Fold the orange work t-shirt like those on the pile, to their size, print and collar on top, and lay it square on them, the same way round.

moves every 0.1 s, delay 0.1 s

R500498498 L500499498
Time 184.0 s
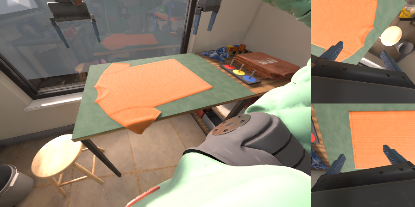C545 R564535412500600500420500440110e660518339 L430538376500600500420500440110e357499273 E463545

R500498498 E490495
E465484
E433470
E407458
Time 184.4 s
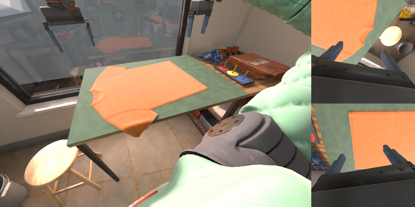C543 R551535415500600500424500435110e652519349 L420539370500600500424500435110e354500262 E459543

E401455
E417462
hold
hold
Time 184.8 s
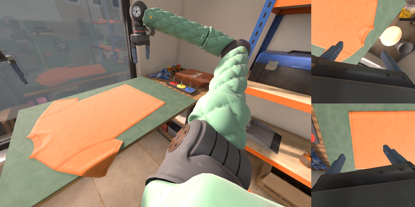C533 R479539418500600500454500411110e597523394 L374543326500600500454500411110e353503202 E437533

hold
hold
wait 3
L500497499
R501495498e496498502 L500495499e500500506
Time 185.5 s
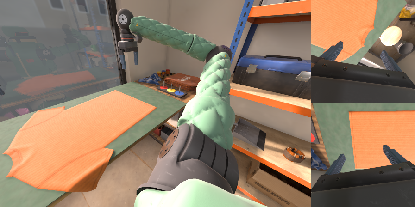C532 R469540416500600500459500409110e587523398 L368543319500600500459500409110e354504194 E434531

R501491498e496493502 L501491498e500495506
R501486499e496487502 L501486498e500490506
R501481498e496483502 L501481498e500486506
R501477498e496480502 L501477499e500484507
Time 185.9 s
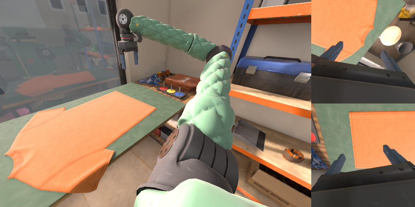C532 R469539416500600500459500409110e588523398 L368543319500600500459500409110e355504194 E434531

R501472499e495477502 L501472499e500481507
R501474499e495477502 L501474498e500480507
R501476498e496478502 L500476498e500480506
R501477498e496479502 L500478499e500482507
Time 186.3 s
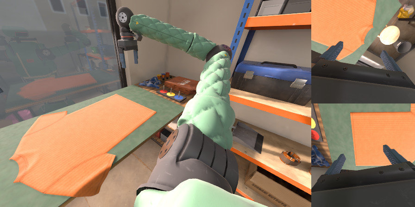C532 R469538416500600500459500409110e587522398 L368541319500600500459500409110e355503194 E434531

R501476499e496478502 L500476499e500482507
R502478499e496479502 L501478498e500482507
R502478498e496479502 L501478498e500482506
R501478498e496479502 L501478498e500482507
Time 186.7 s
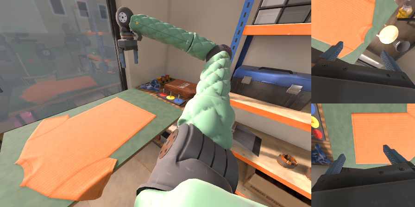C532 R469538416500600500459500409110e587522398 L368541319500600500459500409110e355503194 E434531

R501478498e496479502 L501478498e500483507
R501479498e496480502 L501479498e500483507
R501479498e496480502 L500479499e500483507
R501479498e496480503 L500479499e500483507
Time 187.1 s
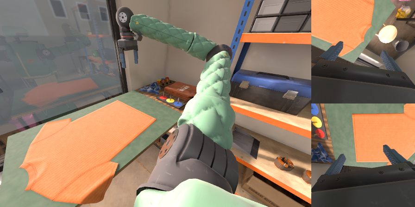C532 R469538415500600500459500409110e588522398 L369541319500600500459500409110e355503194 E434531

R501477498e496479502 L501478498e500483507
R501478498e495480502 L501478498e500483507
R501478498e496480502 L501478498e500483507
R501479498e496480502 L501479498e500484508
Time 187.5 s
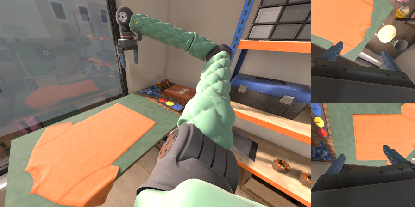C532 R469537415500600500459500409110e588522398 L368541319500600500459500409110e355503194 E434531

R501479499e496480502 L501479499e500484507
R502480499e496481502 L501480499e499484507
R502479498e496480503 L501480498e499483507
R501476498e496477502 L500476498e500480507
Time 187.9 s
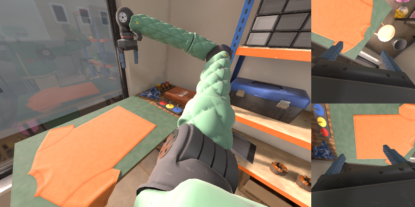C532 R469538416500600500459500409110e588522398 L369541319500600500459500409110e355503194 E434531

R501476498e495478502 L500476498e500482507
R501478498e495479502 L501478498e500483508
R501478498e496479502 L501478498e500483508
R501481498e496481503 L501481498e500484507
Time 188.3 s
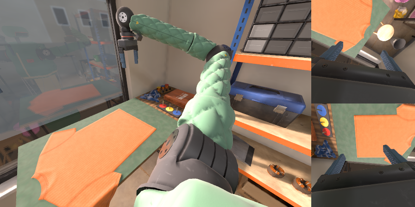C532 R469538415500600500459500409110e588522398 L368541319500600500459500409110e355503193 E434531

R502484498e496483503 L501484498e499485507
R502489498e496488503 L501489498e499490507
hold
R501498498
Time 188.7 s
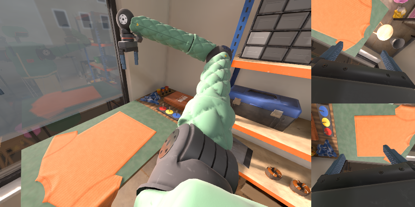C532 R469540415500600500459500409110e588523398 L369543319500600500459500409110e355504193 E434531

L500498499
hold
hold
hold
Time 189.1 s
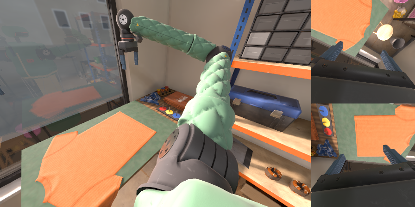C532 R469540415500600500459500409110e588523398 L369543319500600500459500409110e355504193 E434531

hold
R501499499500501500500
R501501500500502501500
R501504501499503501500
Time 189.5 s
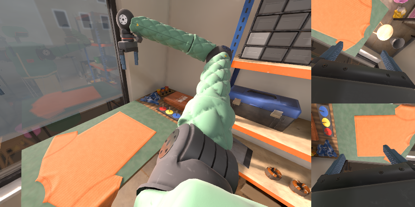C532 R469540416500600500458500409110e588523398 L369543319500600500459500409110e355504193 E434531

R501505501499504501500
R500507502499504501500e494510506
R500509503498505501500e494514507
R500511504497506501500e494515507
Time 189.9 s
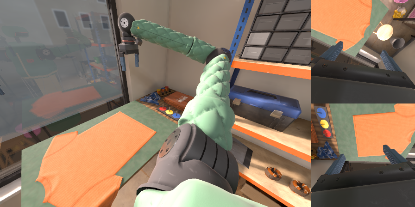C532 R468543417498600498453497412110e588526398 L369543319500600500459500409110e355504193 E434531

R499513504497508501500e494516507
R498514504498509501500e491520509
R496516504497509501500e490523510
R495517504497509501500e490524510
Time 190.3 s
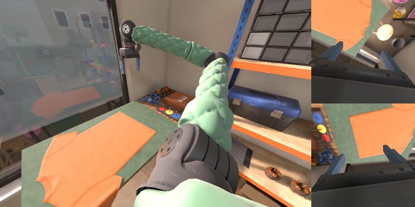C532 R467550420497600494443493418110e588531399 L369543319500600500459500409110e355504193 E434531

R493519504497510501500e488527511
R491520503496510501500e486530512
R490521502496510501500e485531512
R488522501496511501500e481533513
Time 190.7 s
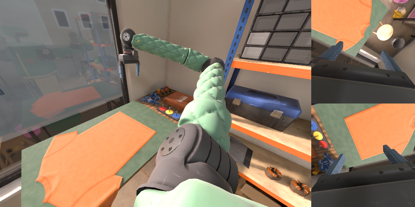C532 R464558422494599489432488428110e586538402 L369543319500600500459500409110e355504193 E434531

R485523500496512500500e480533513
R482523499496511500500e478530513
R480523498496511500500e476529513
R478522497496512499500
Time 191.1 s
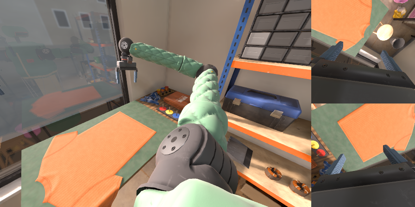C532 R457569422492598484421483441110e582547405 L369543319500600500459500409110e355504193 E434531

R476522495496512499500
R474523493496512498500e470526511 Le500503508
R472521492497511498500e469523512
R468520490497512498500e466521512
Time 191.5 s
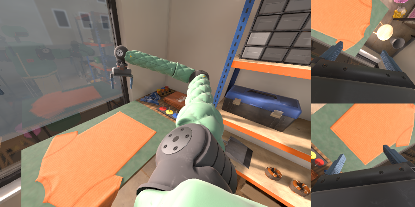C532 R447578421491597480412482455110e574556409 L369543319500600500459500409110e355504193 E434531

R466521488497512497500e464520511
R469517488498511497500e465513510
R469515487499510497500e466512508
R467513485499510497500e464511508
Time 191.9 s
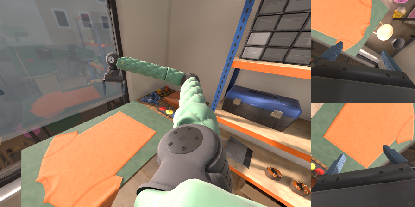C532 R433587417492597477405485471110e562562412 L369543319500600500459500409110e355503193 E434531

R467512484500510497500e463508507
R469509485501510497500e465505506
R468508484501510497500e461499506
R468508484501509497500e462499505
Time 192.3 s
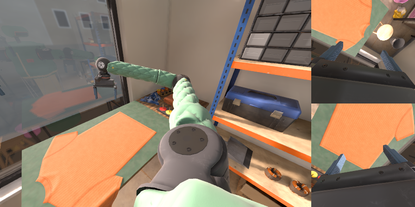C532 R420593411493597478402490486110e549565415 L369543319500600500459500409110e355504193 E434531

R470505484502509497500e463496504
R473504485502509497500e465494503
R474502485503509497500e466495502
R475501486503508497500e466493501 Le499504508
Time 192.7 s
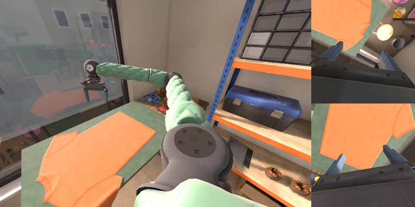C532 R407595405495598481400495498110e537561417 L369543319500600500459500409110e356503193 E434531

R476500486504508498500e468489501
R479499488504508498500e470490500
R480498488504508498500e470489499 Le500503508
R482498490504507498500e472488499 Le500505508
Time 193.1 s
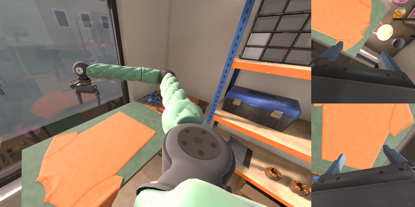C532 R397597401497599487401499510110e526558417 L369544319500600500459500409110e356504193 E434531

R484497491504507498500e473489498
R485496492504507499500e477490498
R487496493504506499500e479490498
R489496494504505499500e478488497
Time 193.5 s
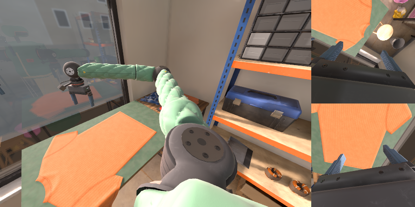C532 R390596398499600493402500520110e518552417 L370543319500600500459500409110e356503193 E434531

R490496494503505499500e479490497
R492497495503504500500e482492497
R493495496503503500500e485494498
R495497497503503500500e487496498
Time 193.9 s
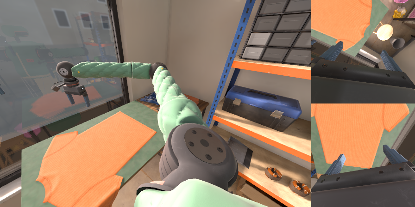C532 R386595396500600497404500526110e512547416 L370543319500600500459500409110e356503193 E434531

R496496498502503500500e488496498
R498497498e489497498
R499497498
hold
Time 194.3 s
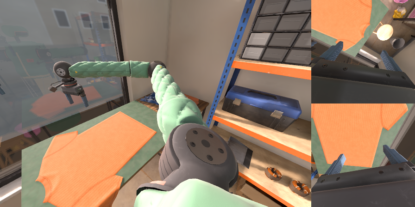C532 R385595396500600500404500529110e510544415 L370543319500600500459500409110e356503193 E434531

hold
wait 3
R501497496
R501496496
hold
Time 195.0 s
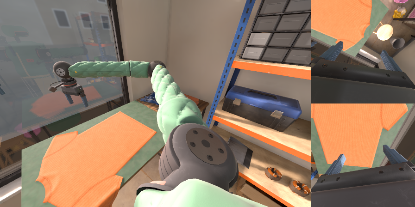C532 R385595395500600500404500529110e510544415 L370543319500600500459500409110e356503193 E434531

hold
hold
B501499498
B505498490
B510495479
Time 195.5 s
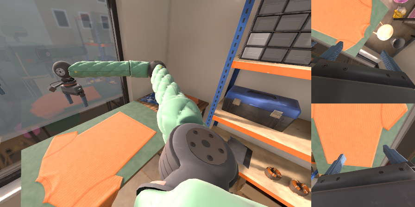C532 R384594395500600500404500529110e510544416 L370543319500600500459500409110e356503193 E434531

B515492468
B520489458
B524487450
B526486446
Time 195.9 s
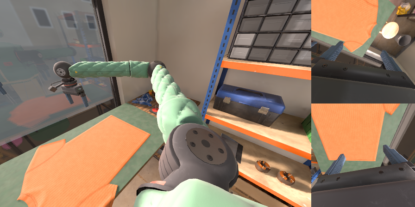C532 R384594396500600500404500529110e507544415 L369543320500600500459500409110e357504191 E434531

B526485444
B525486446
B524487449
B520489457
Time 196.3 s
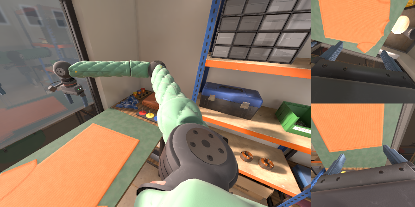C532 R385594395500600499404500529110e508544413 L370543319500600499459499409110e358503189 E434531

B516491465
B511494477
hold
hold
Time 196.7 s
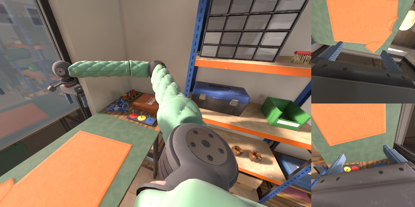C532 R385594394500600499404500529110e510544414 L370543318500600499459499409110e356503190 E434531

hold
hold
hold
hold
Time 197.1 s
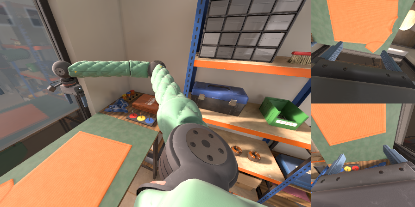C532 R385594395500600500404500529110e510544416 L370543318500600500459500409110e356503193 E434531

hold
hold
hold
hold
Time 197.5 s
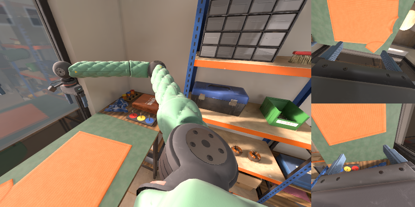C532 R385594395500600499404500529110e510544415 L370543319500600499459500409110e356503193 E434531

hold
E506501
E526506
E559513
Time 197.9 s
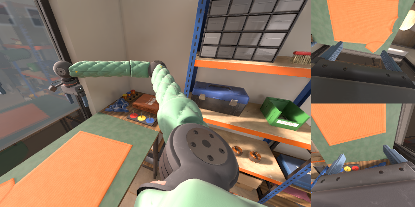C532 R386594397500600500405500530110e512544415 L371543320500600500458500409110e356503195 E435532

E594520
E622526
E637529
E637529
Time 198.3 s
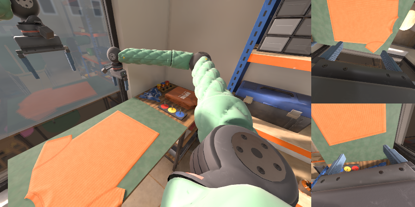C537 R458592429500600500423500564110e582542399 L415541364500600500427500432110e354501254 E457536

E622526
E594520
hold
hold
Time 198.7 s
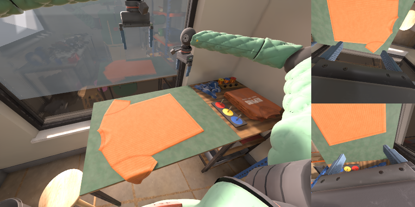C543 R559590428500600500462500593110e654540343 L490539391500600500403500474110e384499323 E485542

hold
hold
hold
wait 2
R498502501500500500497 L493506503500498500497
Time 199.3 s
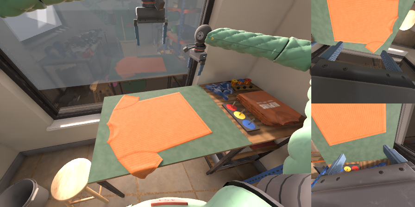C544 R570590425500600500468500595110e660540335 L500538392500600500402500480110e390499330 E488543

R497507504500500500494 L487514508500495500494
R496510507 L482521512500494500500
R495511508500500500492 L481523514500493500496
R495512508 L480524514500492500500
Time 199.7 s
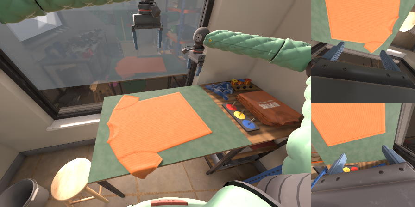C544 R569593427499600500468500595101e659540336 L495545396500600500404500474100e387502330 E488543

R495513509500500500496 L479526515501491500497
R495514509 L477529516501491500500e495518505
R494515510501500500497 L476530517500490500497e496518505
R494517510 L475532519500489500500e496521506
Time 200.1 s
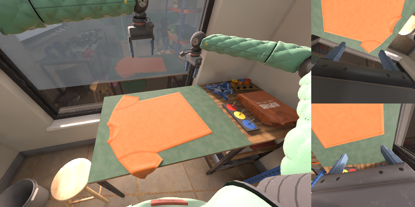C544 R568600432499600499468500595094e656542339 L486557403500600500408500461094e383508330 E488543

R495517511500500500497 L474535520500488500497e496523506
R494518512 L473536520501488500500
R494519512500500499497 L474536520501488500497
R494520511 L474537520500487500500
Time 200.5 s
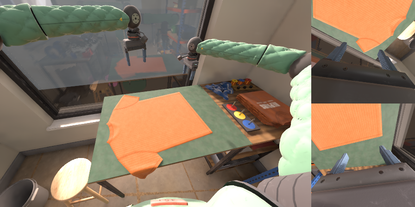C544 R566608437499600499468500595088e653545343 L476572412500600500416500446088e379515330 E488543

R494520511501500500497 L473538520500486500496
R494520511 L474538519501485500500
R494519511501500500496e482508515 L474538519501485500497e502523507
R494520511 L475539519500485500500
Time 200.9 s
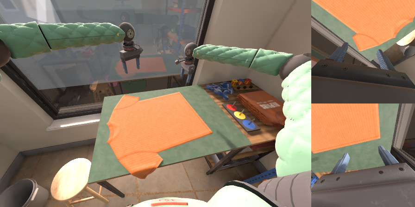C544 R564617442500600500468500595081e649548346 L465589421500600500429500430081e376524330 E488543

R494521511500500500497 L475539519500485500497
R495522510 L477539518501485500500
R495521510500500500497 L478538517501484500497
R495519509 L479537515501484500500
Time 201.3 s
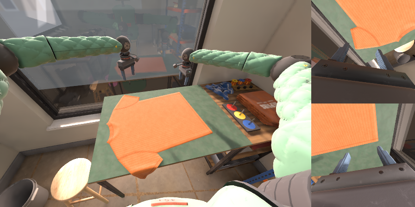C544 R562627447500600500468500595075e644551350 L455606429500600499446499416075e375532332 E488543

R496519508501500500497 L480535514501485500497
R496518507 L482533512500485500500e511522509
R496518506500500500497 L484533512500485500497
R496518506 L485532511501485500500
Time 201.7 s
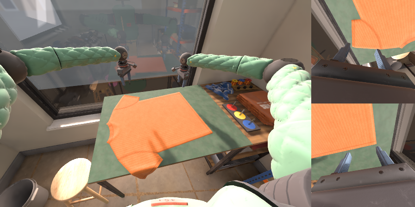C544 R560636451500600500468500595069e640555353 L448621436500600499466499406069e375540333 E488543

R497517506501500500497 L486532510501485500496
R497516504 L487529508500485500500
R497515503500500500496 L489527507500486500497
R498514503 L491524506501487500500
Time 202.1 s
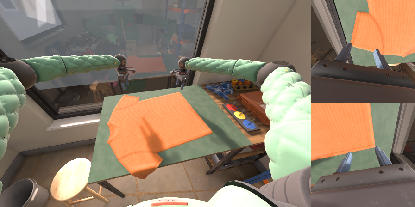C544 R559644453499600500468500595062e637559355 L442635440500600499488499401062e377547334 E488543

R497513503500500499497 L492523505501487500497
R498513502 L494522503501487500500
R498511501501499500497e485508509 L494521502500488500497
R499510501 L495518502500489500500e516518509
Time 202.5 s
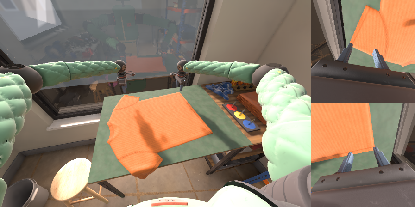C544 R559650455500600500468500595056e634562357 L440645443500600500506500400056e378554335 E488543

R499509501500500500497 L496517502500490500497
R499509500 L497514501501490500500
R499508499500500500497 L497514500500491500496
R499506499 L498511500500492500500
